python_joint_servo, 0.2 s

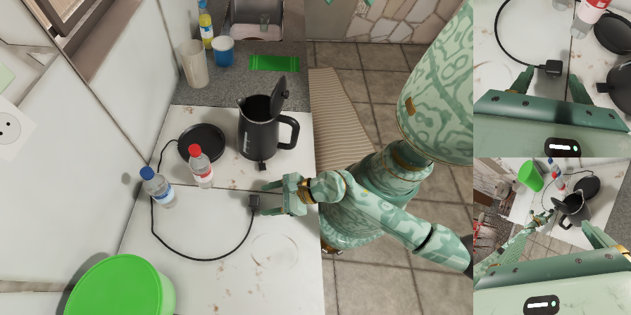R joints 76 49 -47 136 -129 90 33, 391 -88 450, 48 61 -64, 51 -78 -36, 110. L joints 19 36 -40 95 14 -55 -113, 537 268 60, 78 2 -62, 2 -100 0, 68. Torso joints 481. Camera 566 522 724, 10 -51 -86, -99 -12 -4
right.servo_j([1.323, 0.855, -0.829, 2.377, -2.245, 1.563, 0.577])
right.gripper.move(0.110)
left.servo_j([0.323, 0.633, -0.697, 1.654, 0.244, -0.956, -1.967])
left.gripper.move(0.068)
torso.move(0.481)

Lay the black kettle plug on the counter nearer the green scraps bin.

left.servo_j([0.368, 0.586, -0.720, 1.539, 0.212, -0.893, -1.984])
left.gripper.move(0.066)
